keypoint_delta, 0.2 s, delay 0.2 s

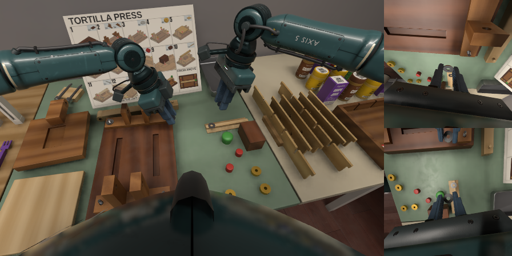R 83 367 392, -19 98 -7, -31 1 95, 23. L -61 411 377, 37 93 -1, 5 -1 100, 23. Base. Head 0 51. Camera 503, 0 78 63, 100 0 0

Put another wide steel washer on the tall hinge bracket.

R391542524494500520506499475 L418501414500501460496500507 B500500500
